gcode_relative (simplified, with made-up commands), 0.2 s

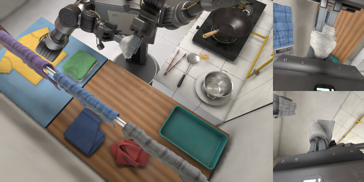R 435 93 1212, 39 92 0, -70 30 -65, 4. L 454 118 1202, 65 -28 -71, -65 28 -71, 22. Base. Camera 841 224 1751, -37 -9 -93, -22 98 -1

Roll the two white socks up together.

T1 G91 G1 X0.0 Y0.0 Z0.0 A0.0 B0.0 C0.0 S0.2
T2 G91 G1 X-0.4 Y-0.4 Z-0.3 A-0.1 B-0.1 C0.0 S20.4
